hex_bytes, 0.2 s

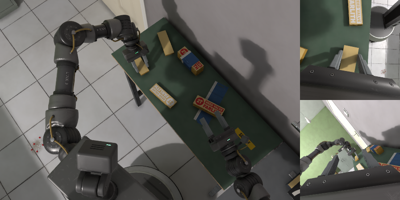R 132 1202 383, -46 -17 87, 74 46 48, 72. L -158 1368 699, 20 91 -37, -87 0 -49, 44. Base. Camera 1400, -8 93 36, 100 9 0

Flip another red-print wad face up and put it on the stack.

8058057F880080080057A8C17D77747B686675BA65800800800
